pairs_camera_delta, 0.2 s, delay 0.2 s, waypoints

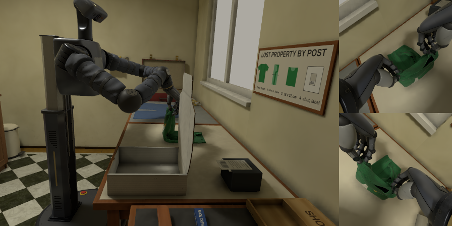R 12 -4 1197, -24 93 28, 95 17 26, 0, tips 16 45 122, 22 59 126, 4 58 125, -12 50 121, -27 54 109. L 10 -36 1330, -27 96 -1, -96 -26 11, 1, tips 16 -42 123, 21 -58 125, 4 -57 125, -12 -52 122, -27 -54 109. Base. Camera 442, 5 -97 -23

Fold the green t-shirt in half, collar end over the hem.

R: position x=+39 y=+14 z=+3 rotation rx=-0.4 ry=+0.1 rz=+1.5 thumb thumb_x=+2 thumb_y=+22 thumb_z=-11 index index_x=-2 index_y=-18 index_z=-7 middle middle_x=+0 middle_y=-8 middle_z=-4 ring ring_x=+0 ring_y=+0 ring_z=+0 little little_x=+0 little_y=+1 little_z=+0 | L: position x=+40 y=+14 z=+3 rotation rx=-0.1 ry=-0.1 rz=+0.1 grip=-1 thumb thumb_x=+1 thumb_y=-9 thumb_z=-3 index index_x=-1 index_y=+8 index_z=-3 middle middle_x=+0 middle_y=+3 middle_z=-1 ring ring_x=+0 ring_y=+0 ring_z=+0 little little_x=-1 little_y=-1 little_z=+0 | base forward=+0 left=+0 turn_left=+0.0
